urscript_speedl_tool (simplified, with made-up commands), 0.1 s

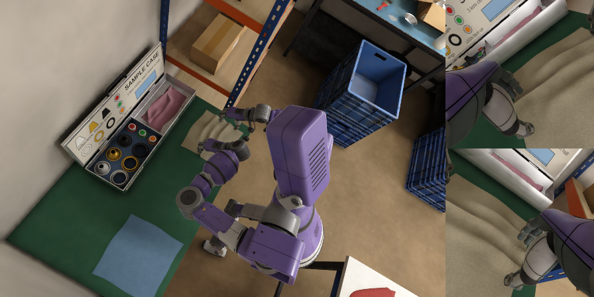R 317 1129 628, 0 100 0, -87 0 49, 66, tips 15 6 124, 21 88 125, 4 87 125, -13 88 122. L 226 1130 469, -1 100 0, 88 1 -48, 56, tips 15 -11 124, 21 -82 125, 4 -83 125, -13 -83 122. Base. Camera 1175, 23 89 39, 97 -25 0

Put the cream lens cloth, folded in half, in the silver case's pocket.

right: speedl(in_tool([0.003, 0.049, 0.001, 0.00, 0.00, 0.00]), a=5)
right: rq_move(79)
right: set_thumb([0.000, 0.000, 0.000])
right: set_index([0.000, 0.000, 0.000])
right: set_middle([0.000, 0.000, 0.000])
right: set_ring([0.000, 0.000, 0.000])
left: speedl(in_tool([-0.001, -0.048, 0.000, 0.00, 0.00, 0.00]), a=5)
left: rq_move(105)
left: set_thumb([0.000, 0.000, 0.000])
left: set_index([0.000, 0.000, 0.000])
left: set_middle([0.000, 0.000, 0.000])
left: set_ring([0.000, 0.000, 0.000])
set_base([0.000, 0.000, 0.00])
